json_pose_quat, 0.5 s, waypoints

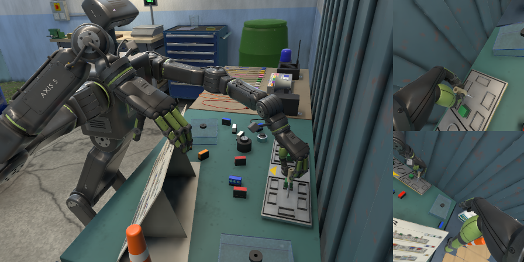R 381 -382 376, 0 0 -100, 100 0 0, 96, tips 15 -12 123, 21 106 124, 4 106 125, -13 107 122, -28 104 102. L 662 -87 117, 2 -1 -100, -86 51 -2, 8, tips 15 -34 124, 24 -56 125, 7 -57 125, -10 -43 56, -22 -41 51. Base. Camera 617 -826 660, -29 83 -48, 95 31 -5
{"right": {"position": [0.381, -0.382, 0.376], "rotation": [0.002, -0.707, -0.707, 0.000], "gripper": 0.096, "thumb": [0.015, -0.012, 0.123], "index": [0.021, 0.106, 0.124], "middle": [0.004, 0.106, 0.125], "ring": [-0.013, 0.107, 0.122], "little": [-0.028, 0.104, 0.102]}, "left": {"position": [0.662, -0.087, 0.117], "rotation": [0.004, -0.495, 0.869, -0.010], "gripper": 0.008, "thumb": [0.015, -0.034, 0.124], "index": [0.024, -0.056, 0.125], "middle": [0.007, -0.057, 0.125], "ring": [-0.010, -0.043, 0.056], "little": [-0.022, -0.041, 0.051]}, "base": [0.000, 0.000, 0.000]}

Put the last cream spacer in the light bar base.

{"right": {"position": [0.382, -0.382, 0.376]}, "left": {"position": [0.662, -0.087, 0.105], "gripper": 0.000, "thumb": [0.016, -0.045, 0.121], "index": [0.022, -0.050, 0.123], "middle": [0.006, -0.052, 0.123], "ring": [-0.010, -0.043, 0.055], "little": [-0.021, -0.041, 0.051]}}
